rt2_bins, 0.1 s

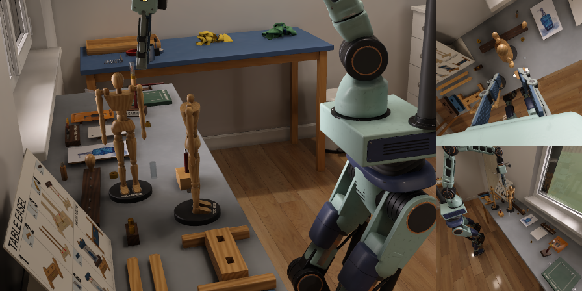R 559 -159 382, 15 -2 -99, -22 -98 -1, 48. Base. Camera 668 1325 723, -18 -91 -37, -98 21 -5

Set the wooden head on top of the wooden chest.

0 128 128 128 128 128 128 167 130 123 128
